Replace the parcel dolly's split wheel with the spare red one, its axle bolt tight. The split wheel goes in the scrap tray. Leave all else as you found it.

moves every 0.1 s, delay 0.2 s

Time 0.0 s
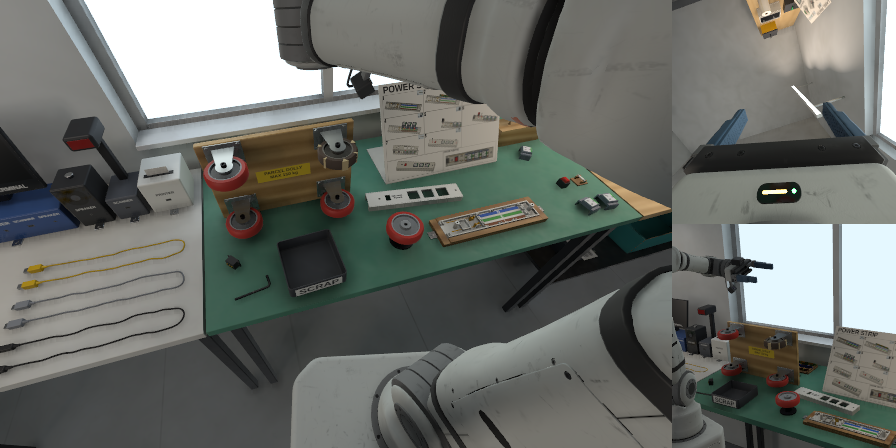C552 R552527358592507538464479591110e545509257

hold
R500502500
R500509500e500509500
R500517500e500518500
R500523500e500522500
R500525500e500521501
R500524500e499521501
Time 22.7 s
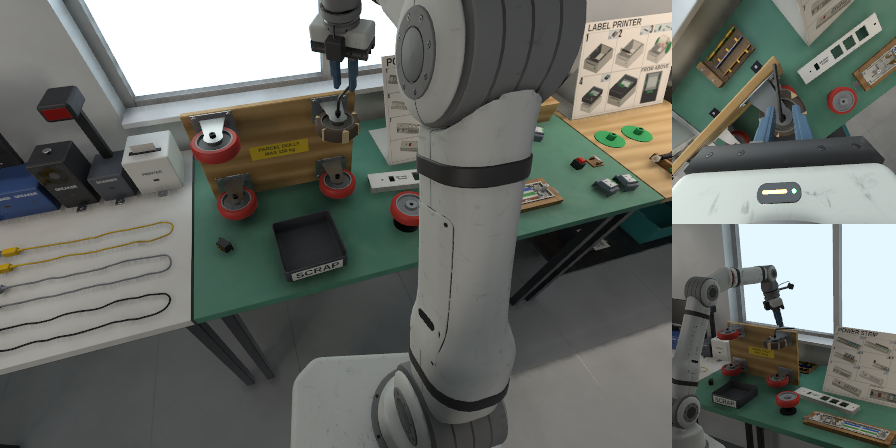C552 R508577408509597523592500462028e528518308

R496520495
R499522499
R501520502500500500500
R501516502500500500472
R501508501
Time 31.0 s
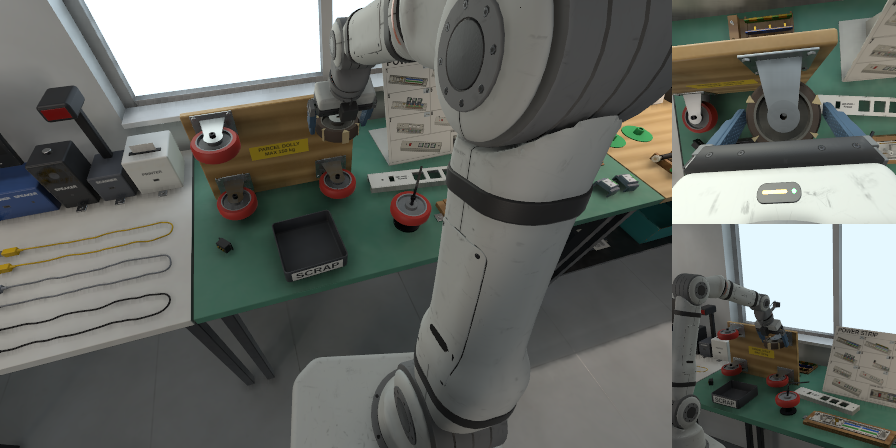C552 R504598404488591541596500527110e532513295

R500500500500500500460
R500500500500500500460
R500499500500500500460
R500500500500500500490
R500500500500500500490
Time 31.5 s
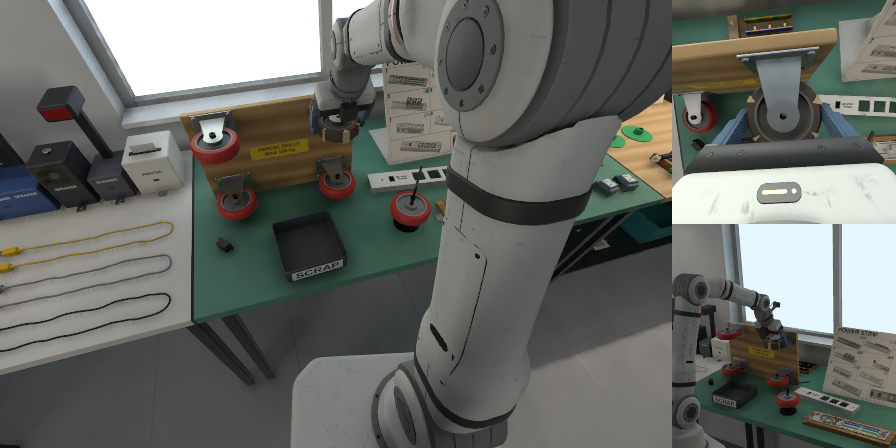C552 R504598404488590541596500527100e532513295

R500500499500500500490
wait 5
R502499493
R504499485
R507499476
R508499471
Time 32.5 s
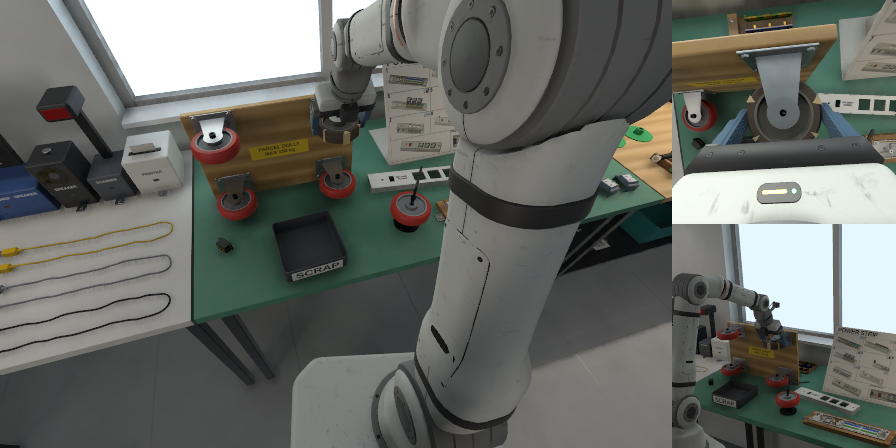C552 R504598403488591541596500527100e532512294

R509498467
R509499464
R506504456500499500500
R500511449500495500500
R485523454500485500500
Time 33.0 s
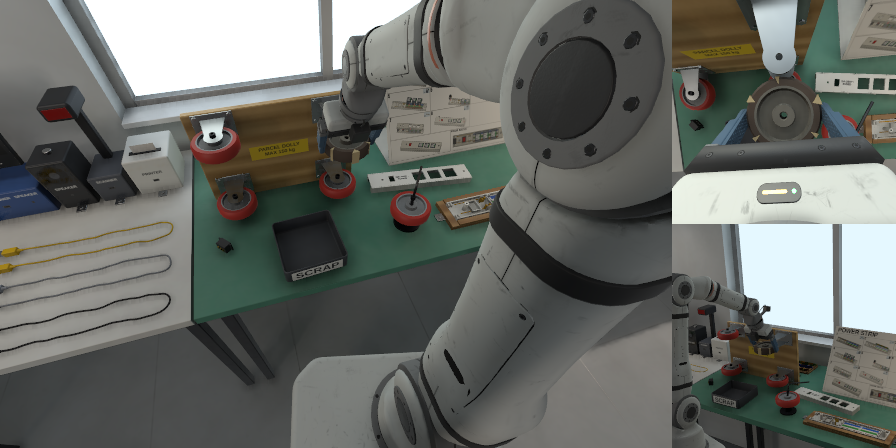C552 R509598385488590541596500527100e536509279

R470533466499476500500
R465536476499472500500
R467533479500471500500
R470530481500473500500
R473531484500475501500
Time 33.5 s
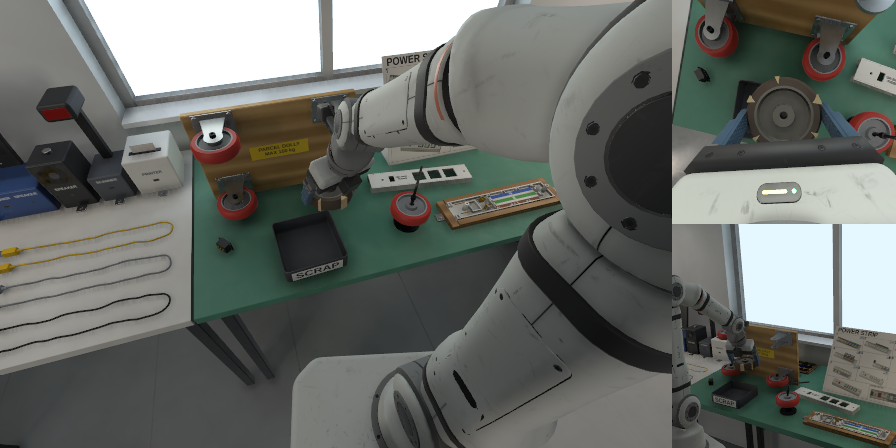C552 R497613364475590534580500560100e538508270

R479532488500477501500
R486531491500480500500
R492526495499486500500
R497519498500491500500
R500510500
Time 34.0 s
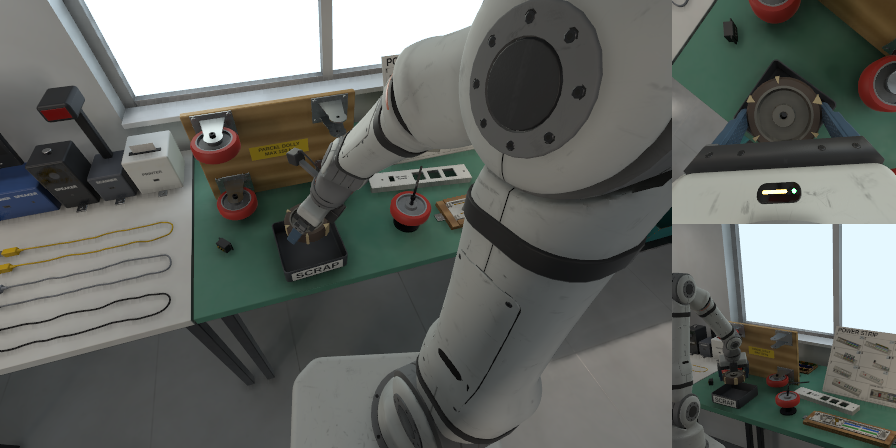C552 R486630357463591521549500587100e532510283

R501502500500499500500
R500499500
R500499500
hold
hold
hold
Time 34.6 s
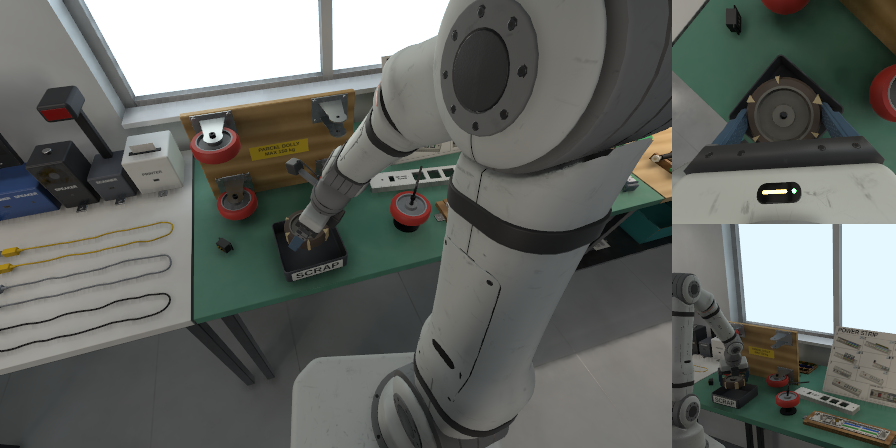C552 R486634357462591518544500590100e530511289

hold
R498510501
R497520501500501500500
R497525501
R500524500
R501520499
R500515500
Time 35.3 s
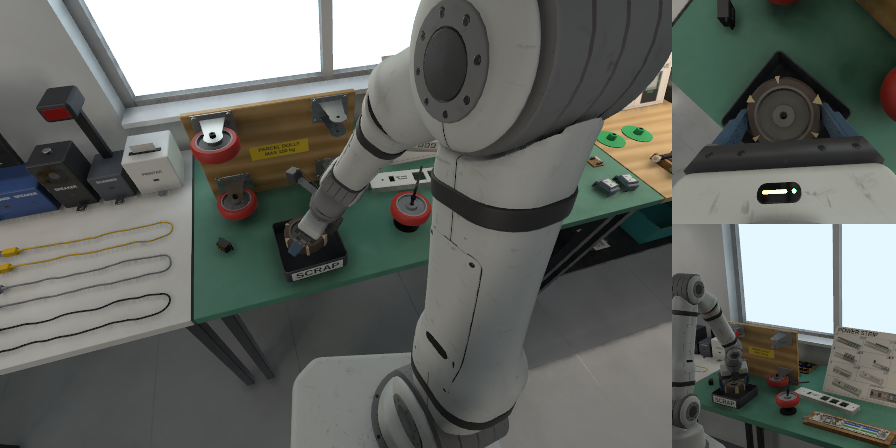C552 R485640357462591519545500590100e527513295

R500510500
R500507499
R501504499
hold
hold
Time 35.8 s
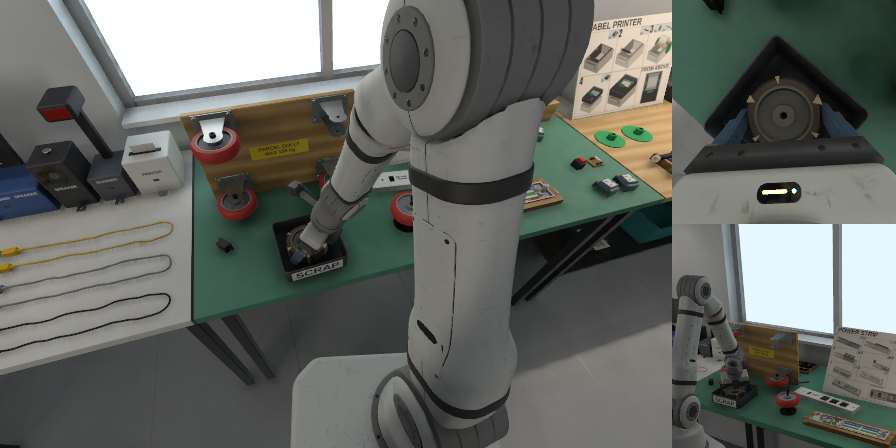C552 R485649357462591519545500590100e524516302

R500499500
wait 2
R500499500
R499498500
hold
R500499500
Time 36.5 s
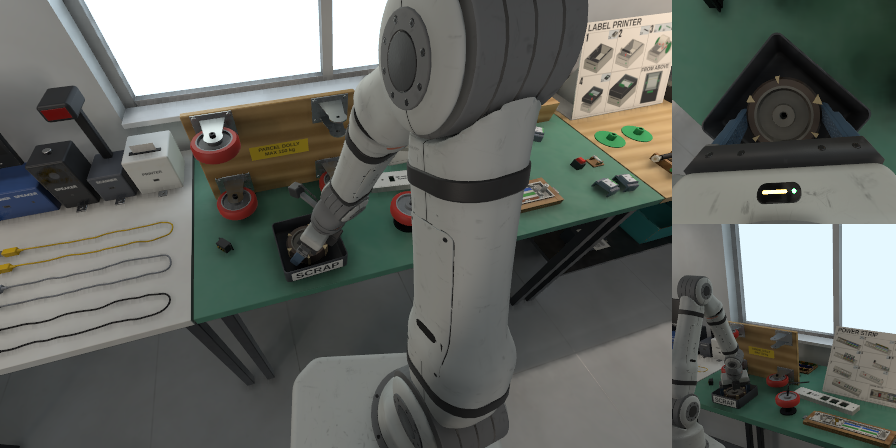C552 R485650357462591519545500590100e524516303

hold
hold
R500499500500500500510
hold
hold
hold
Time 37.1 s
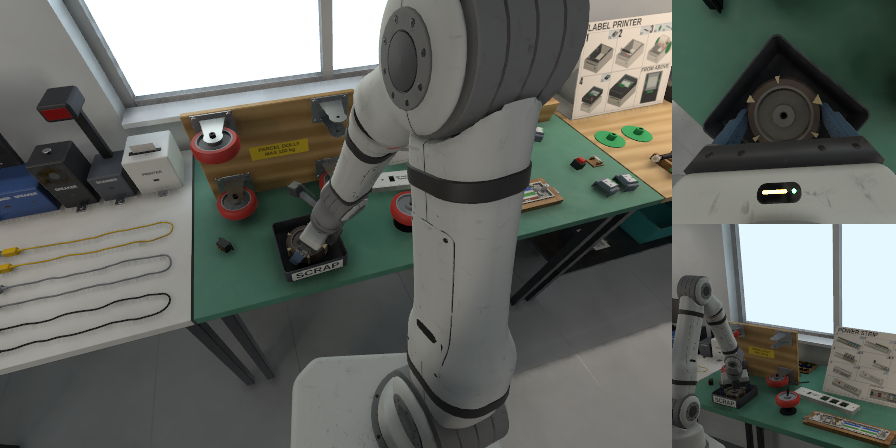C552 R485649358462591519545500589100e524516303

hold
hold
R502495499
R503485498
R506475498500501500500
R511468499499502499500
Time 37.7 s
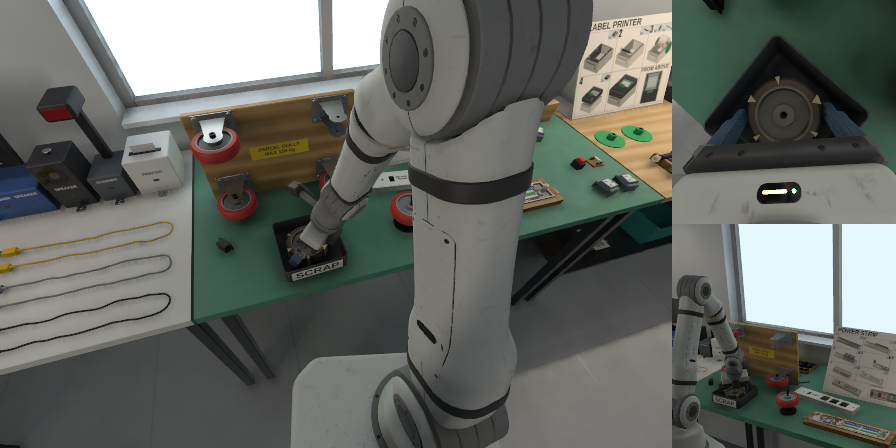C552 R485648357462591519545500590110e525516302

R519466504499508499500
R529467510499517499500
R535470513498523499500
R536473514498525499500
R535475514498526499500
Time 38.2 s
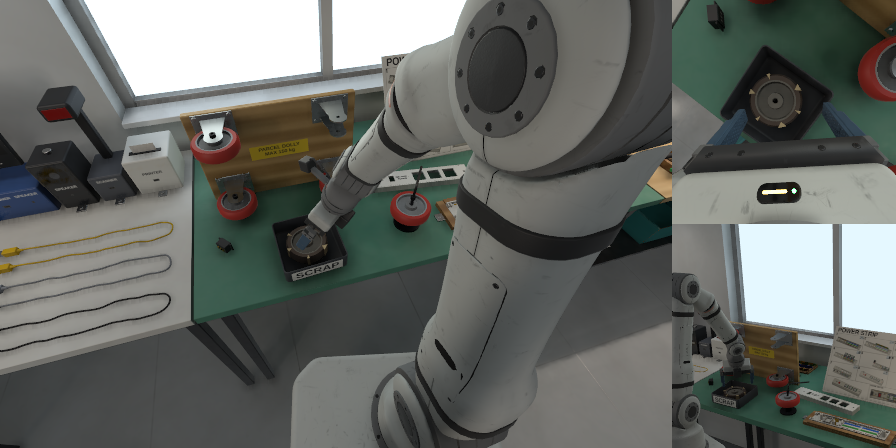C552 R493632359466591523556501583110e533510286

R535477514498527499500
R537479515498529499500
R541481516498531499500
R546485517498533499460
R552490518497535498460
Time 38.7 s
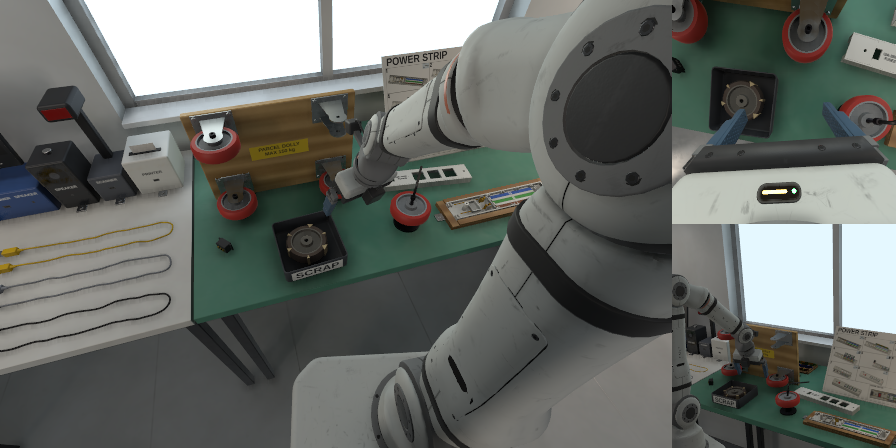C552 R513619366481593532589502546110e537509274

R556495520497535498460
R558500520498534499460
R548506516498529499460
R531512510499520499460
R515512505499511499460
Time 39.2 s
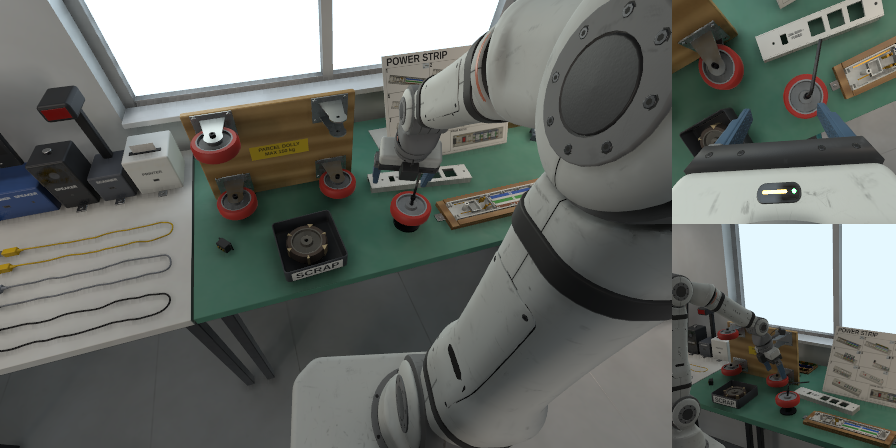C552 R542614376504594533599502485089e539509278

R505506502500504499460
R500502501500501499465
hold
R500500500
hold
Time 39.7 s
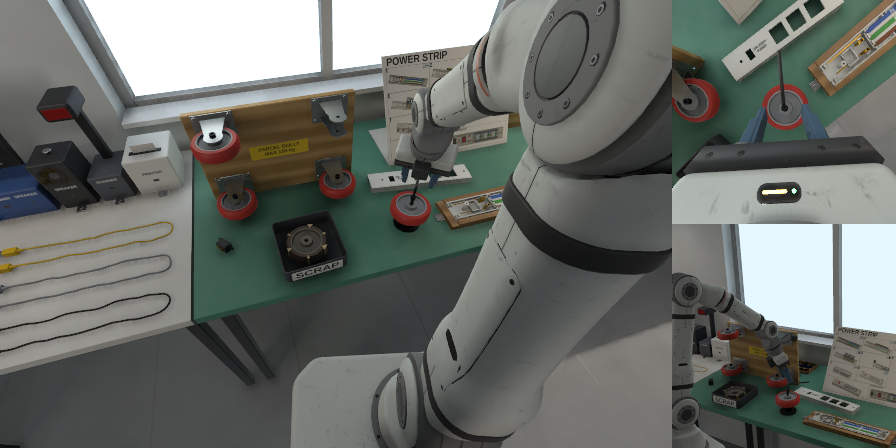C552 R550618379511595530594500465044e540510285

hold
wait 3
R500501500
hold
hold
hold
